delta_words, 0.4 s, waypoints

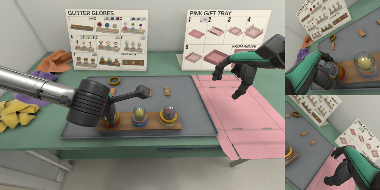R 260 252 273, 0 100 0, -19 0 98, 69, tips 15 5 124, 24 89 125, 6 89 126, -10 40 66, -22 40 59. L -110 350 226, -1 100 -1, 34 0 -94, 50, tips 16 -14 124, 23 -79 125, 6 -78 125, -10 -40 59, -21 -40 53. Base. Head 0 35. Camera 417, 0 74 68, 100 0 0

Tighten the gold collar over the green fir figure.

R down 1 open 1t500500500m500500500r500499500l500500500 L right 1 near 1 cw 50 close 15t501481497i499511499m500511498r500499498l500499498 B500500500 E499500
